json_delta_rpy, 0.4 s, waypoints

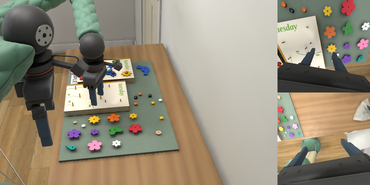R 495 -476 341, 0 0 -100, 0 -100 0, 110. L 612 -50 96, 0 1 -100, -43 -90 -1, 57. Camera 595 -1037 775, 14 82 -56, 98 -18 -1

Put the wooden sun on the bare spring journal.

{"right": {"position": {"x": 0.2, "y": 0.4, "z": 0.0}, "rotation": {"roll": -0.1, "pitch": 0.0, "yaw": 0.0}}, "left": {"position": {"x": -21.7, "y": -34.2, "z": -52.6}, "rotation": {"roll": -0.1, "pitch": 0.2, "yaw": -3.2}}}
